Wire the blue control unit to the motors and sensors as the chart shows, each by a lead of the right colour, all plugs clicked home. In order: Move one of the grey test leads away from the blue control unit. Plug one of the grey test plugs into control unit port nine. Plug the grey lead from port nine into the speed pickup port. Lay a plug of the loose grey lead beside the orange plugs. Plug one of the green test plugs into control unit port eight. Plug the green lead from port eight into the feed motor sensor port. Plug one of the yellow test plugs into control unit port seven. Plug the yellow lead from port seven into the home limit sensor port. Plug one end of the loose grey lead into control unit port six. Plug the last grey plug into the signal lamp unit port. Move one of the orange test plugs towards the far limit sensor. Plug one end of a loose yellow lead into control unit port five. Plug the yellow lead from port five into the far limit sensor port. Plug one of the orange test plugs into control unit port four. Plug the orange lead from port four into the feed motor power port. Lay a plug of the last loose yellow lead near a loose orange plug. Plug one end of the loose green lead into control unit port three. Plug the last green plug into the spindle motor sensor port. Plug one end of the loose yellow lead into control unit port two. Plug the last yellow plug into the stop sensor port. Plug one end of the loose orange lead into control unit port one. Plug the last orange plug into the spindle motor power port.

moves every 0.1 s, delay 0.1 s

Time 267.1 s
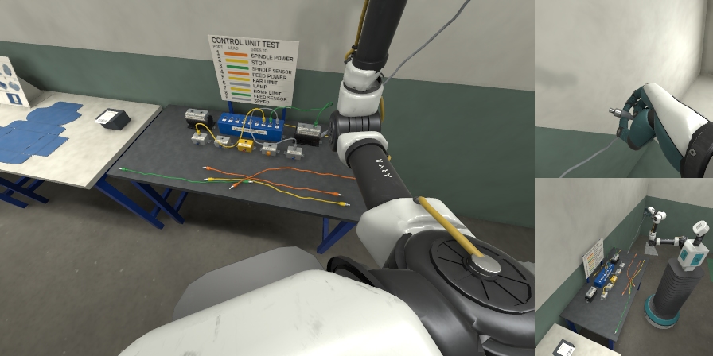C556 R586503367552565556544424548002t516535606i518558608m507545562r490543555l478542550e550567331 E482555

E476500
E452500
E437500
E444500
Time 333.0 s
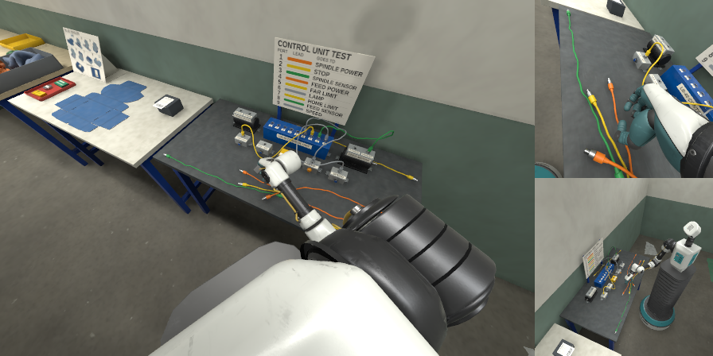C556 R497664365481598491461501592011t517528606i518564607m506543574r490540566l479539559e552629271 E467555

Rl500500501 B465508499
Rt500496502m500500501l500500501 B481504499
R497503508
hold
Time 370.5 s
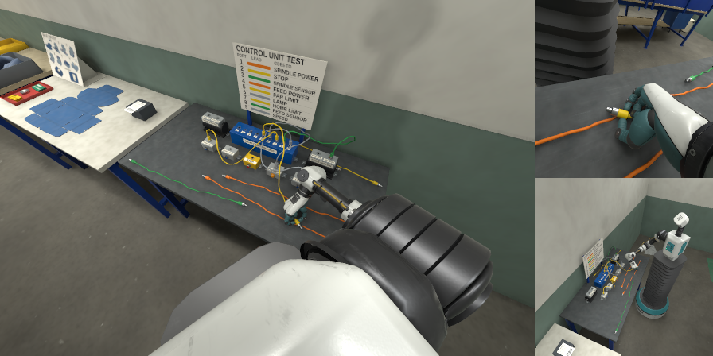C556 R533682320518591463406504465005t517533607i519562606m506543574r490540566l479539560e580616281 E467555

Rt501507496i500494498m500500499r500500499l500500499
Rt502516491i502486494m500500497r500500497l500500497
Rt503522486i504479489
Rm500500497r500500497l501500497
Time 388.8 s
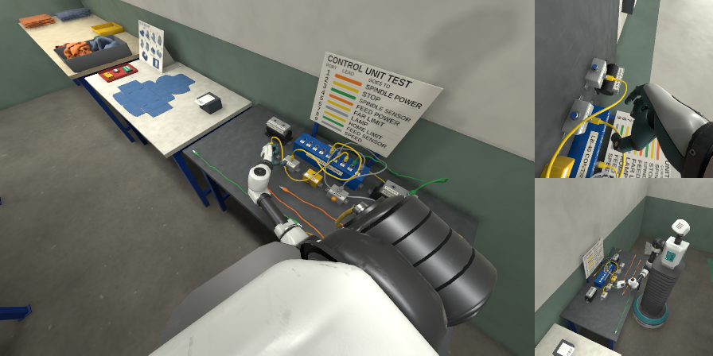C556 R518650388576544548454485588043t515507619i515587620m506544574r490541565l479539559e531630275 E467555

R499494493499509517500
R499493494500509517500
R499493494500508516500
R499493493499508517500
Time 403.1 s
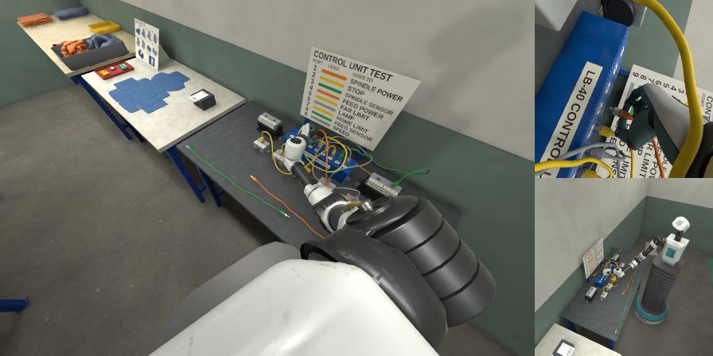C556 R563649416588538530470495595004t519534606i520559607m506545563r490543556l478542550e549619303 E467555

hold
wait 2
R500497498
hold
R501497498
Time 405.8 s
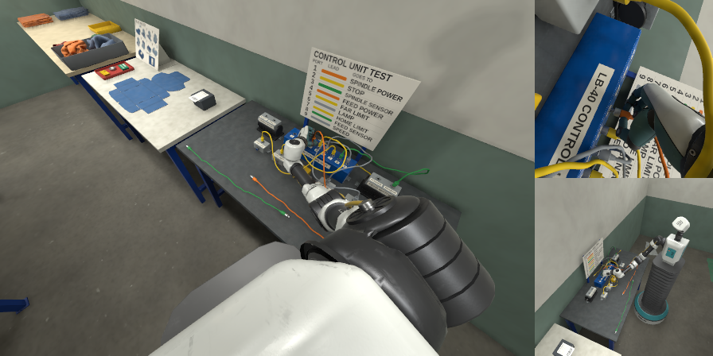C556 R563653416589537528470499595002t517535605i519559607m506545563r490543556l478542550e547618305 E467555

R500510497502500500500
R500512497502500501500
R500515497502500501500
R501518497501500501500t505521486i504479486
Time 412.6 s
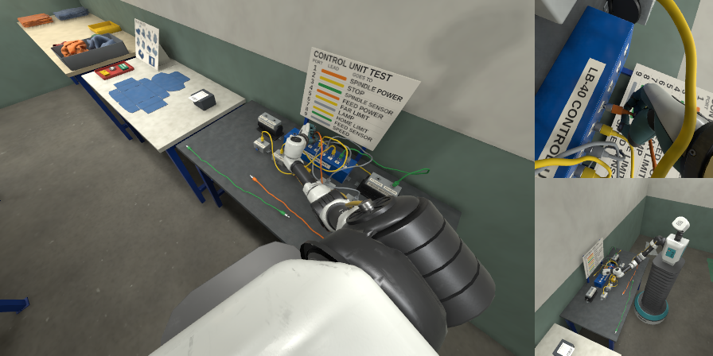C556 R564649416589537527471499596000t517543604i519551607m507545562r490543556l478542551e548618304 E467555

Rt505521485i505479483
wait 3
Rt504517488i504483486m500500502r500500501l500500501
Rt502505496i501495495m500497504r500498504
Rt501493501i499508500m500499507r500498507l501498505
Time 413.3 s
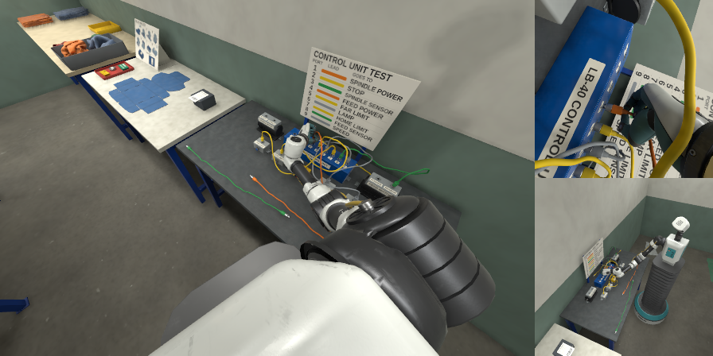C556 R564649416589537527471499596000t517543605i519551607m507544563r490542558l478542552e548618304 E467555

Rt501490502i499511500m500500510r500499504l500498504
Rt501490502i499510500m499501510r500500502l500499503
Ri499506499m499501508r500500502l500500502
Rt500498500i500503499m499501505
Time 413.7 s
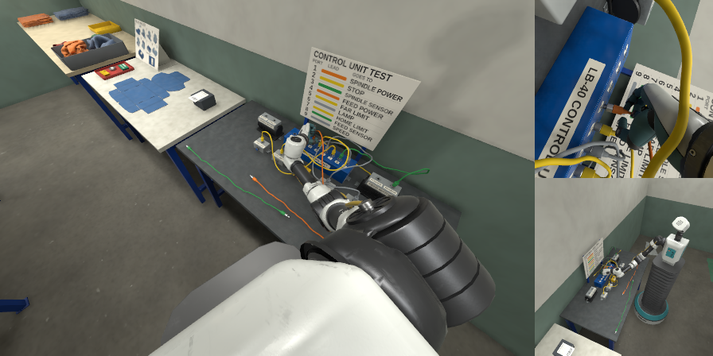C556 R564649416589537527471499596005t518533606i518563608m506543573r490541562l478540556e548618304 E467555

Ri500500499m500501503r500500502l500500502
R500501497i500498500r500500502
R499504496499500499500m500501501l500500502
R498504496i500498501r500499501l501500501
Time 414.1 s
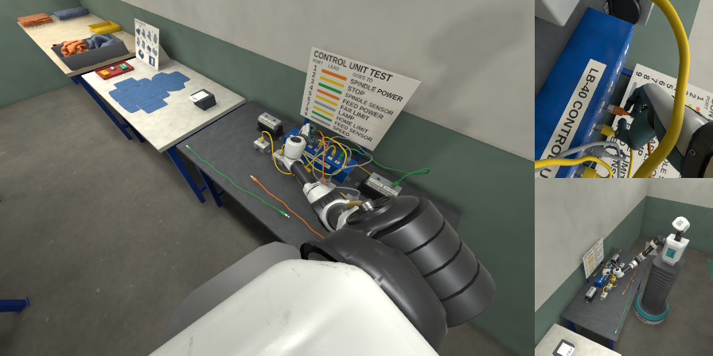C556 R564650416589537527471499596007t518532606i518563607m506544577r490541565l478540558e548618304 E467555

R498500497499499499500m500500498r500499501
Ri500499500l501499501
Ri500498499
R499497499t500504499i501496498m500499498r500500499l500500499
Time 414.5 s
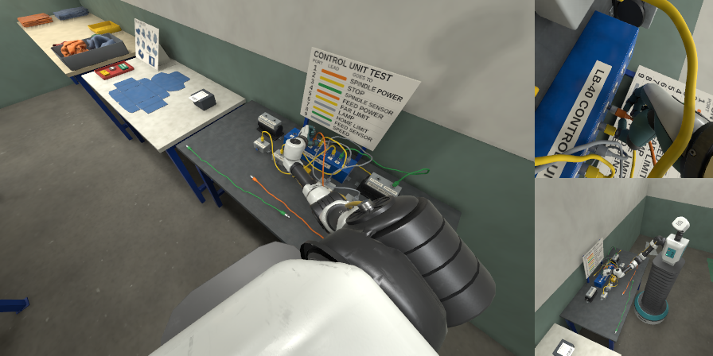C556 R563651415589536527470501595006t518532606i518562608m506544575r490540566l479539560e548619303 E467555

Rt501511495i502490495m500500497r500500497l500500498
Rt502519490i504483490m500500497l501500497
Rt503523486i505479486m500500497r500500497l501500497
Rm500500497r500500497
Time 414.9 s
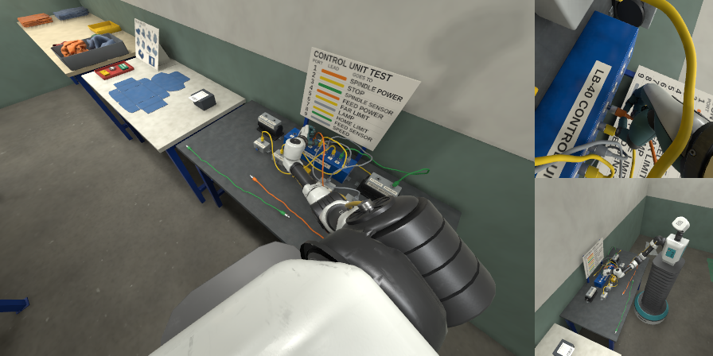C556 R563651415589536527470501595002t518535605i518559607m506544571r490540563l479539557e547619303 E467555

Ri505479486m500500497r500500497l500500498
Rm500500497r500500497l500500498
R500499499m500500497r500500497l500501498
R500502499
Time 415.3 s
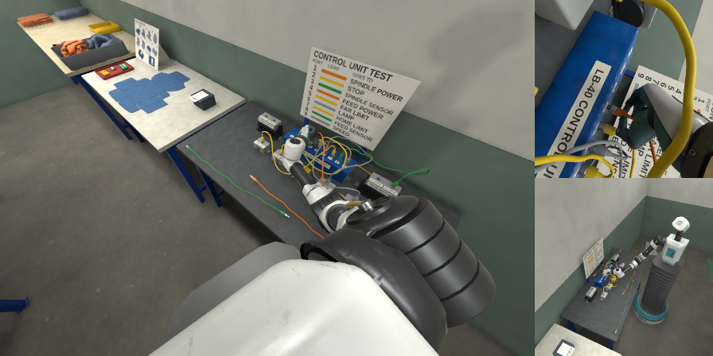C556 R563651415589536527470501595001t518536605i518560607m506544567r490540559l479539554e547619304 E467555

R500506499m500500497r500501498l500501498
R499511498501500501500
R499514498501500501500
R500517497501500501500m500501498r499501499l500501499
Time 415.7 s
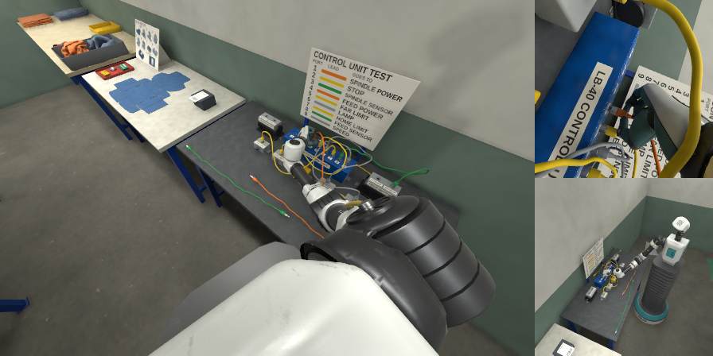C556 R563653416589536528470499595001t515536605i518560607m506544565r491541558l479540552e547619305 E467555

R501520497
R501520498500500501500
R501520497t506521487r500501499
hold
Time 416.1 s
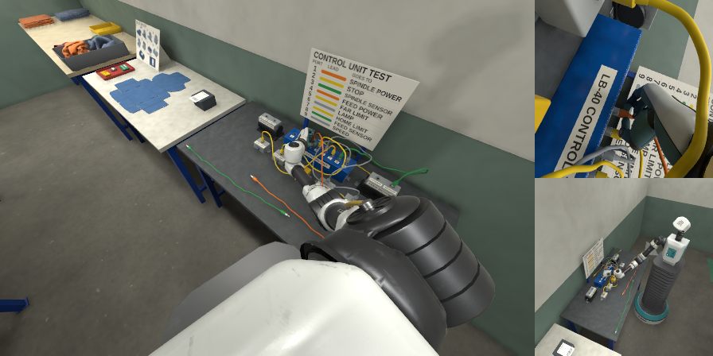C555 R564655418588536529470495595001t512536604i518560607m506545563r490542557l478541551e547618307 E467555

R501515497
R501510497497500499500
R501504498496500499500
R500497498496500498500
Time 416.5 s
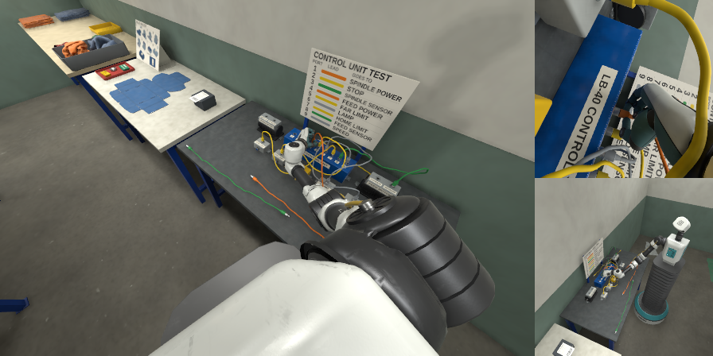C555 R564655417588537529470496595001t512536604i518560607m506545563r490542556l478541551e547618306 E467555

R500495497496500498500
R500495498
R500495498
hold
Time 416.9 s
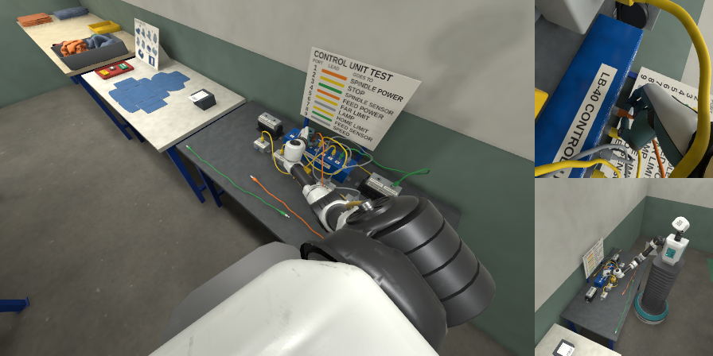C556 R563654415589537528470501595001t515536604i518560607m506545563r490542556l478541551e547619303 E467555

hold
R499495498
hold
hold
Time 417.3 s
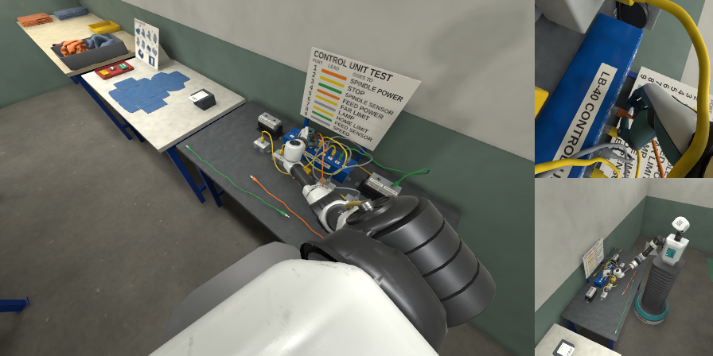C556 R563654415589537527470501595002t516536604i518560607m506545563r490542556l478541551e547619303 E467555

Rt503518490i504482489r500501499
Rt501507497i501492497
Rt500499500i500501500r500499500
Rt500497501i500502500r500499500
Rt500495501i500504499
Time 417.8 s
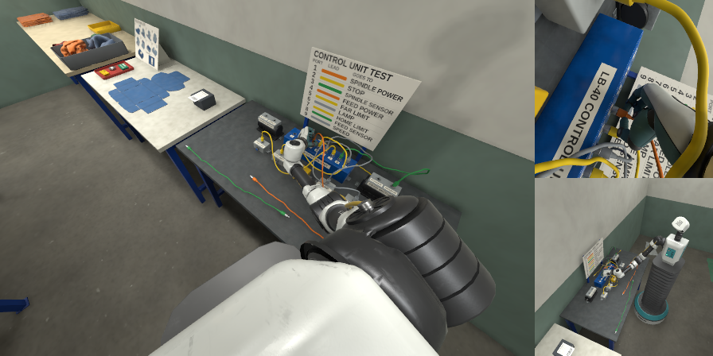C556 R563653415589536528470501595003t516535605i518561608m506545563r490542556l478541551e547619303 E467555

Rt500493501i499506499m500499505r500500503l501498502
Ri499505500m500500506r500499504l501498506
Rt501497500m500500506r500499507
Rm500500506
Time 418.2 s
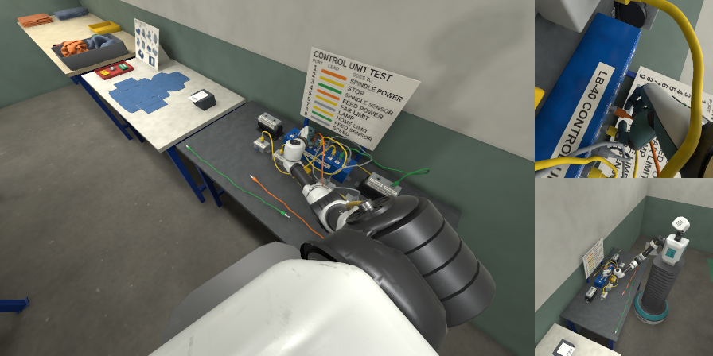C556 R563653415589536528470501595013t516528606i517567607m506544567r490541559l479540554e547619304 E467555

R495496497m500499505r500500504l500500502
R490493495t500495500i499505500l500500502
R485490494t499486505i498516507r500500502
R482486493t497482512i498517512m500500501
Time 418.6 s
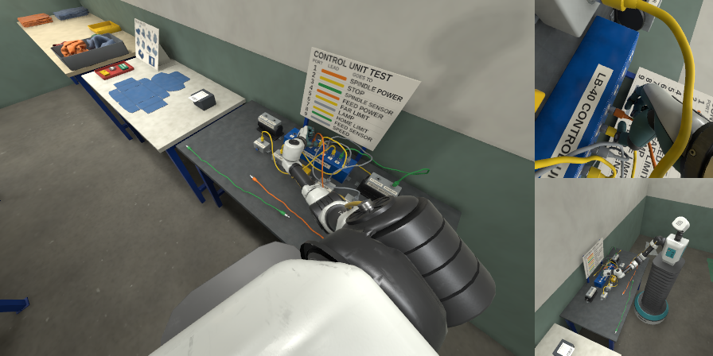C556 R561651414589537528470501595018t517524606i517571608m506543573r490541565l479539558e546620302 E467555

R483480494t498487511i499512510l500500501
R486475495t498494506i500505505
R492467497t500498502
R497461498t500499501
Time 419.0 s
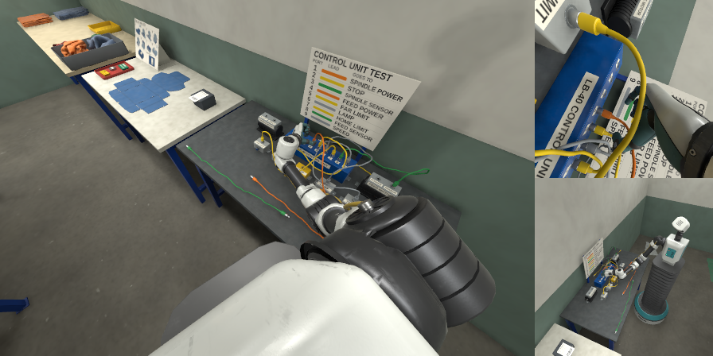C556 R554643413589537528470501595042t514508618i515587620m506543574r490540566l479539560e544620302 E467555

R500457498t501499501
R500457498
R497458497
R495461495
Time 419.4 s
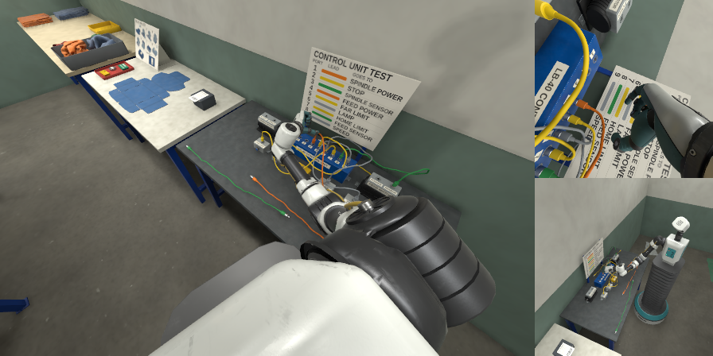C556 R554626412589537528470501595043t515507619i515587620m506543574r490540566l478539560e546619304 E467555

R489469487
R482480479t500501498i500496495
R478489475t501510489i501488487
R478495476t501511488i501489489
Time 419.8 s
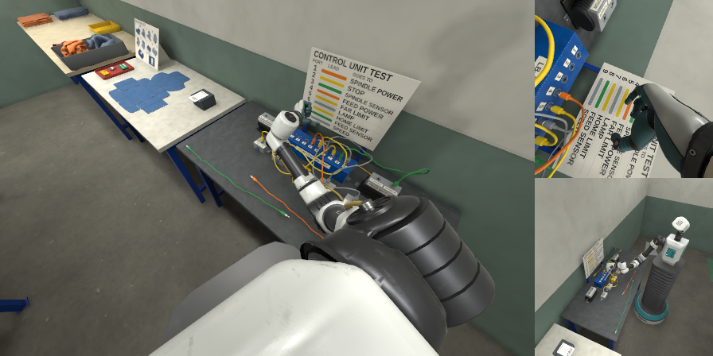C556 R549615406589537528470501595040t515508618i515583617m506543574r490540566l478539560e542621301 E467555

R486498484t501510490i501491493
Rt501508496i501492499
R500499499t501504499i501495500
Ri500496500
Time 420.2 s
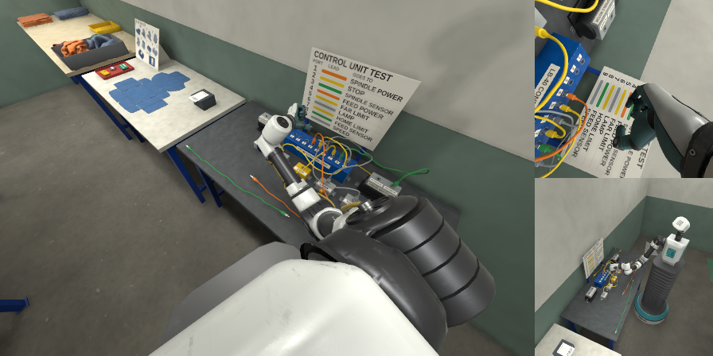C556 R544615401589537528470501595022t516521607i517571608m506543574r490540566l478539560e540622299 E467555

Rt500501500i500498500
hold
R498498498t500504500
Rt500503499i501496499
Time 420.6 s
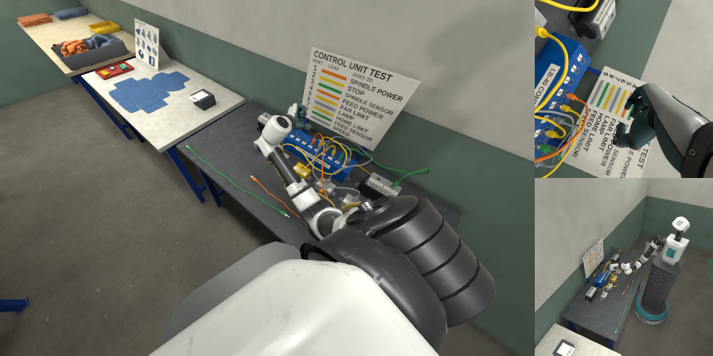C556 R544615401589537528470501595017t517523607i517568608m506543574r490540566l478539560e540622299 E467555

R498498499t500503500i500499500
Rt500502499i500497499m500500499l500500499
Rt500501500i499502500m500501500l501500500
Ri500502500m500500501
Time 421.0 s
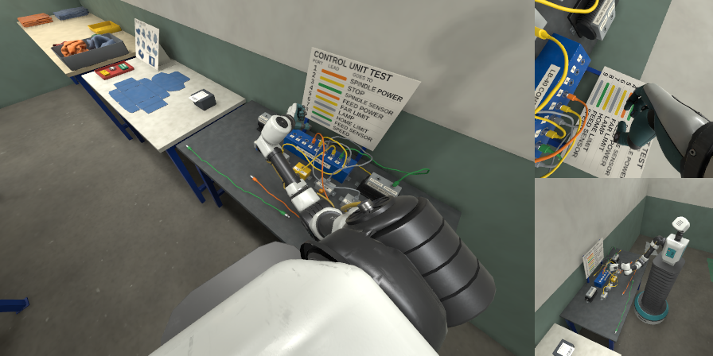C556 R544615401589537528470501595012t517527606i517565607m506543574r490540566l478539559e539622299 E467555

Rm500500501 B497500500
Rt500499500 B489500500
B476499500
B462498501
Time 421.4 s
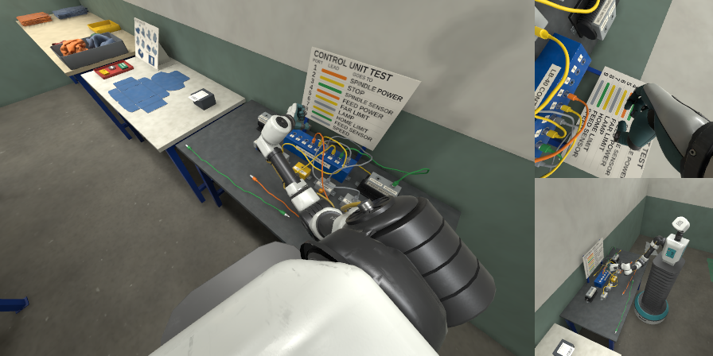C556 R544616401589537527470502595013t517527606i517567608m506544575r490540566l479539559e540622298 E467555

B451497501
B443497501
B439497501
B437497501
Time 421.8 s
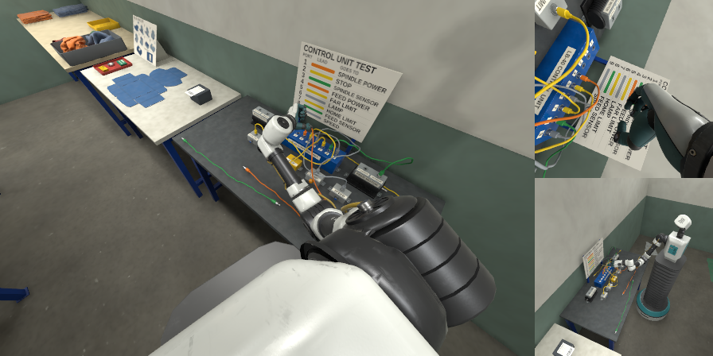C556 R544615400589537528470501595014t517527606i517567608m506544575r490540566l479539559e542622296 E467555

B438498501
B443498501
B452498500
B461498500
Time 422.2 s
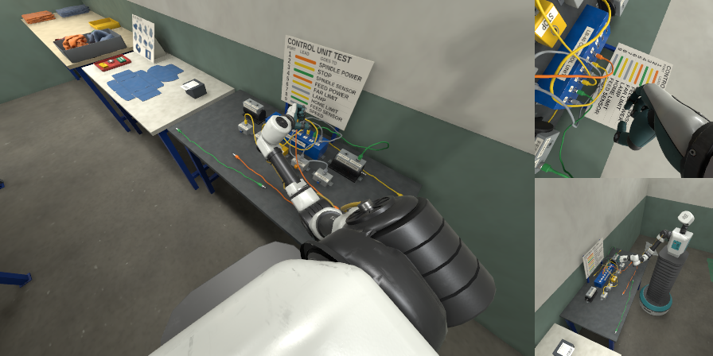C556 R543615402589537528470501595014t517527606i517567608m506544575r490540566l479539559e538622300 E467555

B474499500
B486499500
hold
hold
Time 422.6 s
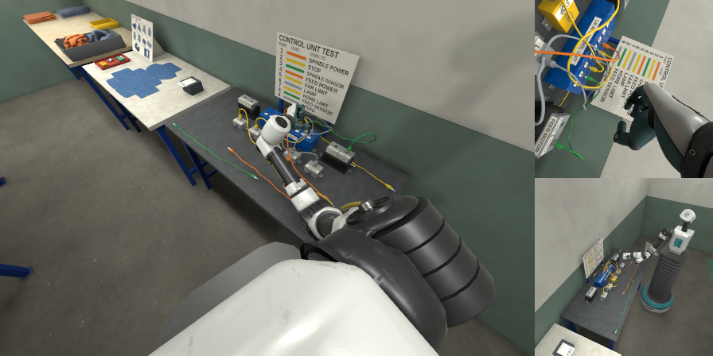C555 R543615403589537528470501595014t517527606i517567608m506544575r490540566l479539559e537622301 E467555

hold
hold
hold
hold
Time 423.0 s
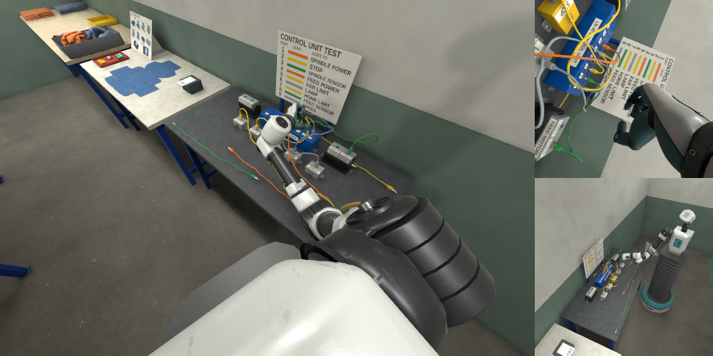C556 R544615401589537527470501595014t517527606i517567608m506544575r490540566l479539559e540622298 E467555

hold
hold
R501501496495499500500
R503504492490499501500
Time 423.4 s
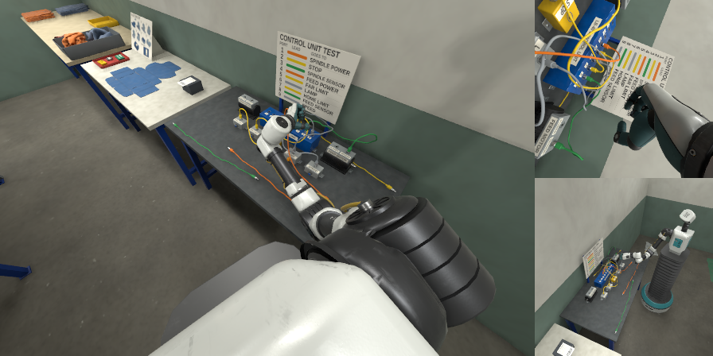C556 R544615401589537528470501595014t517527606i517567608m506544575r490540566l479539559e539622299 E467555

R505506488486498502500
R506507486484497502500
R507508485482497502500
R507509484481496502500
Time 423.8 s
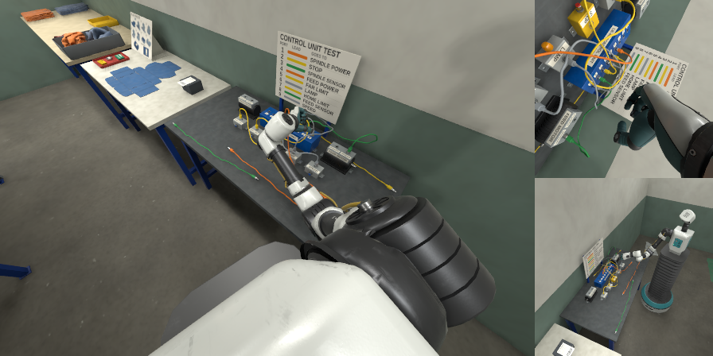C556 R546619396587544522466521592014t517527606i517567608m506544575r490540566l479539559e543622300 E467555

R506508485482496502500
R506509485482495503500
R506508485482495503500
R506508485482495503500
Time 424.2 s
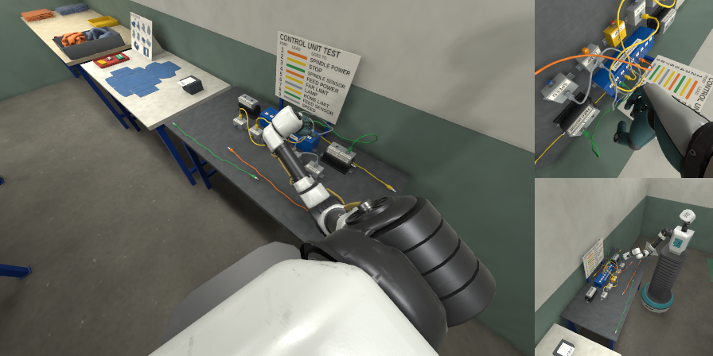C556 R548623391584551516460540582014t517527606i517567608m506544575r490540566l479539559e547620301 E467555

R506508485482495503500
R507508485483494504500
R507509486483494505500
R507509486483493505500
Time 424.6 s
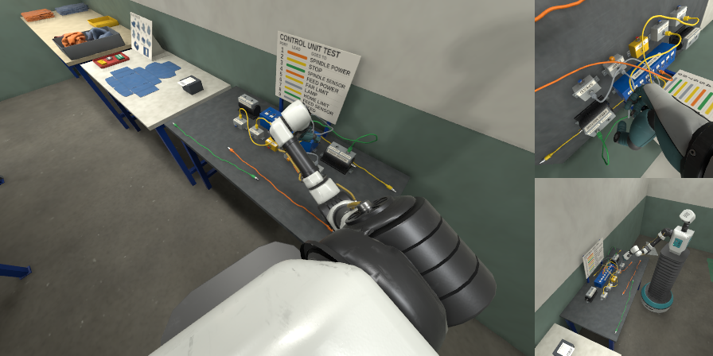C556 R551629384580560508450559563014t517527606i517567608m506544575r490540566l479539559e557617304 E467555

R506508486483493505500
R506508485483493505500
R506508485484492506500
R506509485484492507500
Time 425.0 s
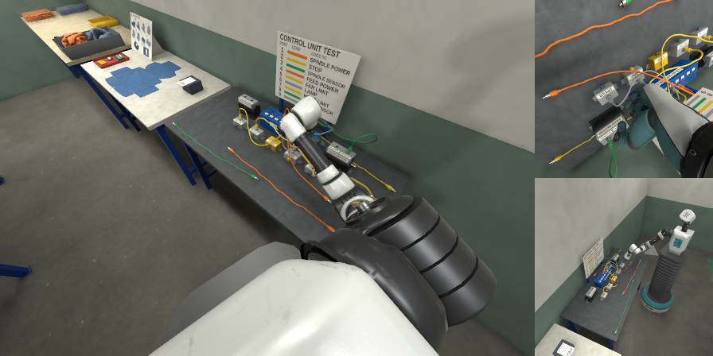C556 R554633378575566501440568541014t517527606i517567608m506544575r490540566l479539559e567612305 E467555

R506509486484492507500
R507509486485492508500
R507508486485492508500
R506508486486491509500
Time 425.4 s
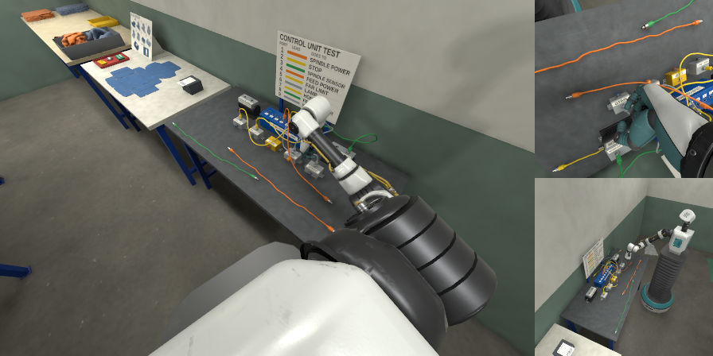C556 R557638372568573494429568518014t517527606i517567608m506544575r490540566l479539559e578604306 E467555

R506509485486491510500
R506509486486491510500
R507508486487491510500
R507508486488491511500
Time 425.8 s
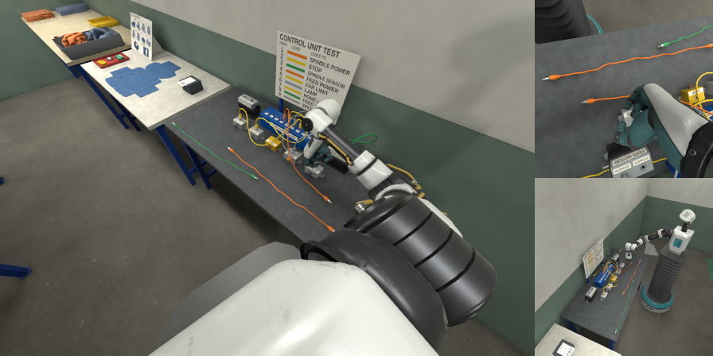C556 R559642366560579488420560497014t517527606i517567608m506544575r490540566l479539559e584599306 E467555

R507508486488492511500
R507509486488492512500
R506509486488491512500
R507508486489491513500
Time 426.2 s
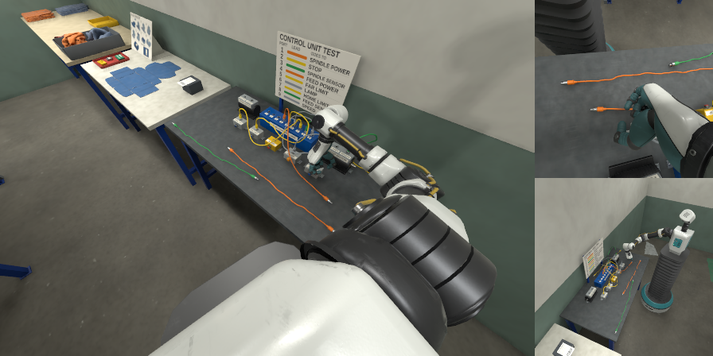C556 R562647359547586479413542474014t517527606i517567608m506544575r490540566l479539559e590593306 E467555

R507509486490491514500
R508509486490491513500
R507511487491492513500
R506514488492493512500
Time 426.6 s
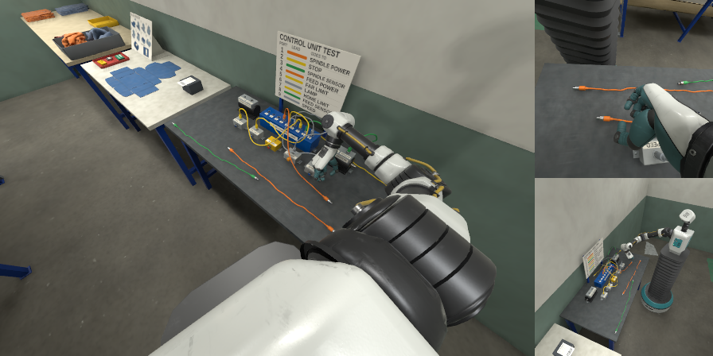C556 R564651354535590473411522460014t517527606i517567608m506544575r490540566l479539559e590592305 E467555

R504522491494495509500
R502530493497497506500
R500534496499498502500
R499533499500499500500
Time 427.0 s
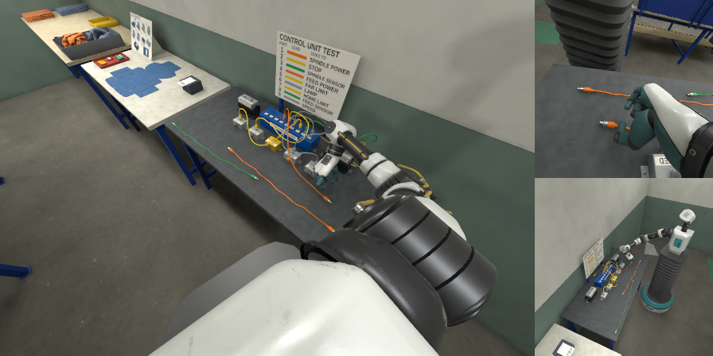C556 R566661350524591467413505452014t517527606i517567608m506544575r490540566l479539559e585598305 E467555

R498528499
R499520499
R499509499
hold
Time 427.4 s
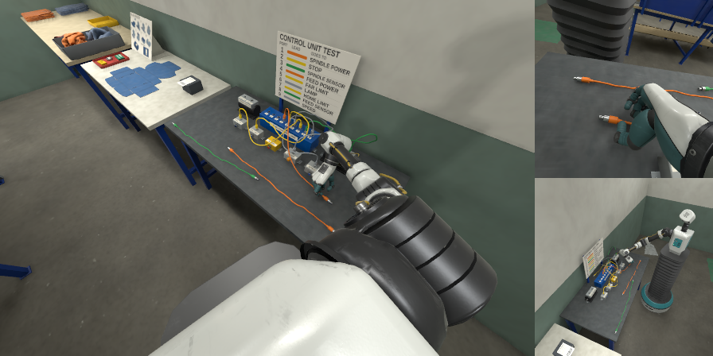C556 R566673350524591467413505451014t517527606i517567608m506544575r490540566l479539559e576605306 E467555

hold
hold
R500498499
hold
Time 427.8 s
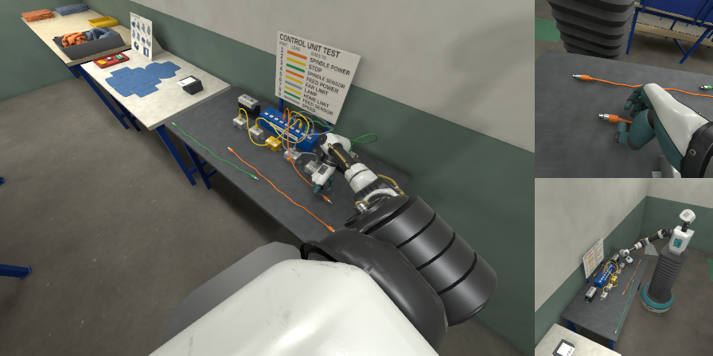C556 R566674350524591467413505451014t517527606i517567608m506544575r490540566l479539559e576605306 E467555

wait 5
R500498500
hold
hold
hold
